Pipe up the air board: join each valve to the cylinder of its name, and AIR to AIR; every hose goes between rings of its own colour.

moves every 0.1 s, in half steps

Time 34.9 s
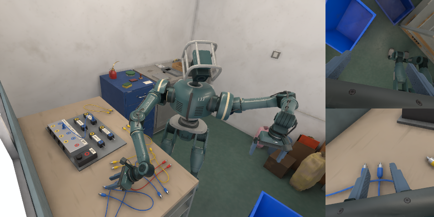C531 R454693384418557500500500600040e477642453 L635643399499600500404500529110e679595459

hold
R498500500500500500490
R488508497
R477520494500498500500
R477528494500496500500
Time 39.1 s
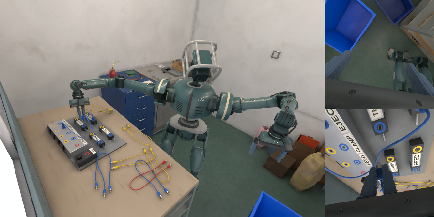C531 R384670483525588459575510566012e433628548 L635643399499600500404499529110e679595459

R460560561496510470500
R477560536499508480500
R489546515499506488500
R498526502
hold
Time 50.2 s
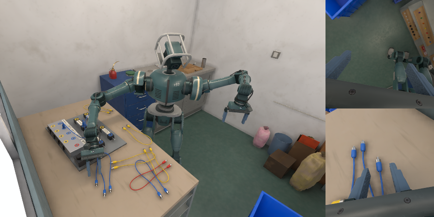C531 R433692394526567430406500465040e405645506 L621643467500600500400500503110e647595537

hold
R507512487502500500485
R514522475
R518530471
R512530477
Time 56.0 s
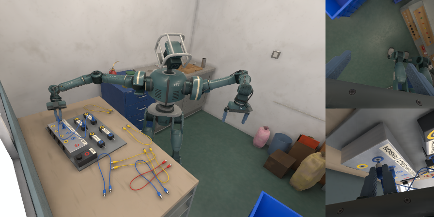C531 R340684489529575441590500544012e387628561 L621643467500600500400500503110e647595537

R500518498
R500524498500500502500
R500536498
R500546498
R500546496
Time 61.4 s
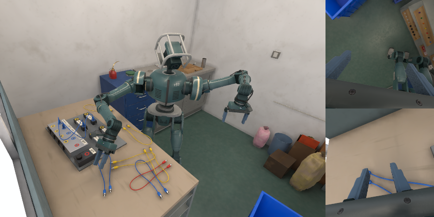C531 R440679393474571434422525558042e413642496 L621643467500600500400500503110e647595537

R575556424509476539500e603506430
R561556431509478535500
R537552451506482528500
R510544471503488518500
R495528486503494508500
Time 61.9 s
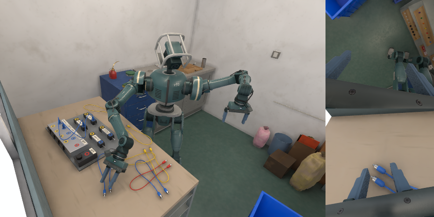C531 R451691380467567433411501545042e435645484 L621643467500600500400500503110e647595537

R494514496
hold
R498502502500500500500
R500500500500500500481
R500500498498496500500
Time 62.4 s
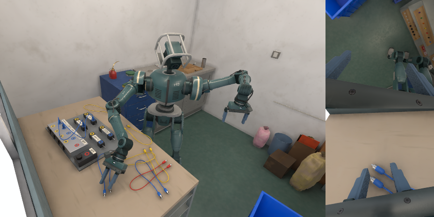C531 R450692380467567433410500544038e436645484 L621643467500600500400500503110e647595537

R500500496496488500500
R498502494496480502500
R497502490494472502500
R499502488492466501500
R497502490492466501500
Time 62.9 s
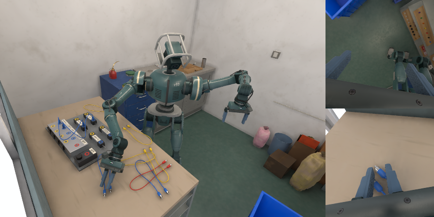C531 R450692378482563424403501523023e429646487 L621643467499600500400499503110e647595537

R499504490492464501500
R499504490492464503500
R499504492492468503500
R500504494494474500495
R500510496496482500500
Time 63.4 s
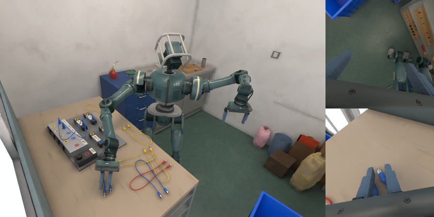C531 R450694376503558418400500496018e424647490 L621643467499600500400499503110e647595537

R498516498498490500500
R498522498
R498522498
R498518500
R494514500
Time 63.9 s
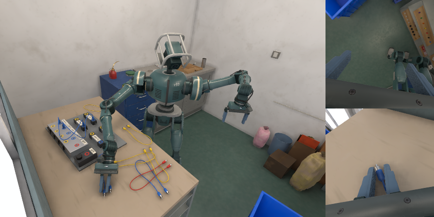C531 R450698376506557418400500493018e424649490 L621643467499600500400499503110e647595537

R494512498
R498512500
R502512500
R502514500
R500516500
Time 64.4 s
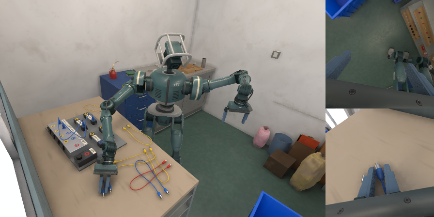C531 R449700375506556418400500493018e425650490 L621643468499600499400500503110e647595537

R500516500502500502482
hold
R500516500
hold
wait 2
R498496500504502496500e496488498
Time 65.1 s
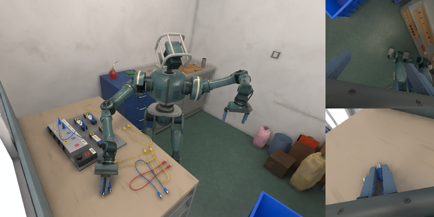C531 R450700375506556418400500493012e425650490 L621643468499600500400499503110e647595537

R496474506507506487500e486476499
R492442525514514473500
R486420549519520459500
R473420574528528444500
R467428591536534437500
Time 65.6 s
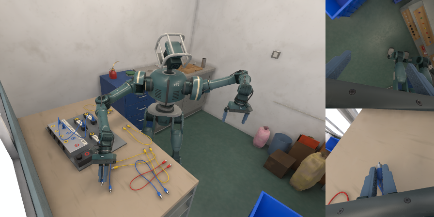C531 R446686384512565425404528509012e414643496 L621643467499600500400499503110e647595537

R461436601539536435500
R462444605542538437500
R462456605544542441500
R464462605548544442500
R461474603548544446500
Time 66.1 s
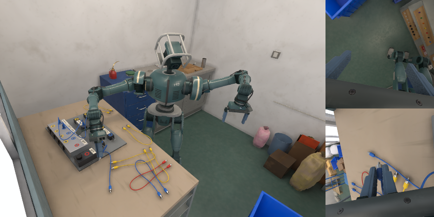C531 R436673411527579445442559555012e399637513 L621643467499600500400499503110e647595537

R459484603550546448500e462480563
R460496605553548452500
R462502605555548454500
R462512605559548458500
R461518601559548462500
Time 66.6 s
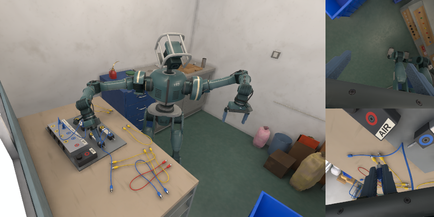C531 R426671437543584468496537593012e391633529 L621643467499600500400499503110e647595537

R466532589556544468500
R473546572548536472500
R483548541533524482500
R493542517518512493500
R498526504
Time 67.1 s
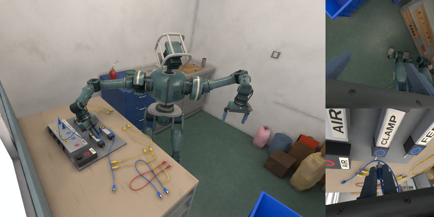C531 R421681452554583484527501596012e388634536 L621643467499600500400500503110e647595537

R500510500502502500500
hold
hold
R500508504
R501514508
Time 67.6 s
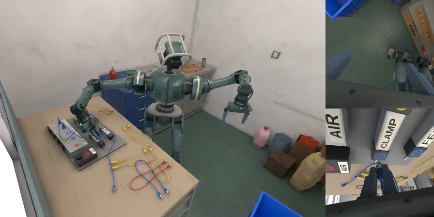C531 R421683453554583485527500596012e388634537 L621643467499600500400499503110e647595537

R501518508
R502516502
R502516500
R500518500
R500522500
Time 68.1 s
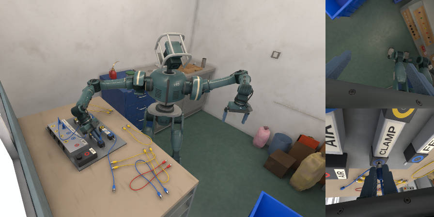C531 R421687454554583484527500596012e388635537 L621643467499600500400499503110e647595537

R500532500
R500542500
R500550500
R500550500
hold
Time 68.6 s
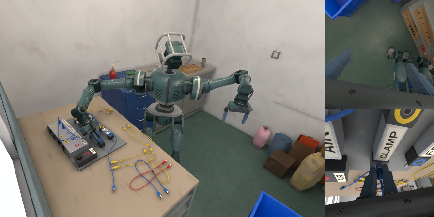C531 R421689454556581483528501596012e388635537 L621643468499600499400499503110e647595537

hold
R500528500
R500514500
R500504500
R500496500
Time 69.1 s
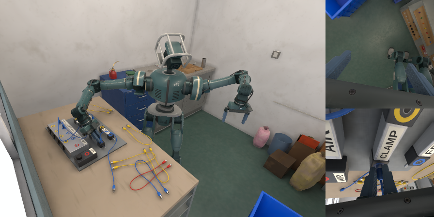C531 R421689454554582484527500596012e388635537 L621643467499600500400499503110e647595537

R500494500
hold
hold
hold
R500500500
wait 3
R500500502500500500512
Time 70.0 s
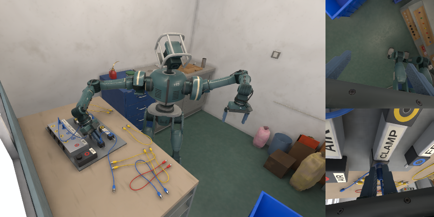C531 R421689454554583485527500596012e388635537 L621643467500600500400500503110e647595537

hold
hold
R500500500
hold
R498494500
R494486500498498500500
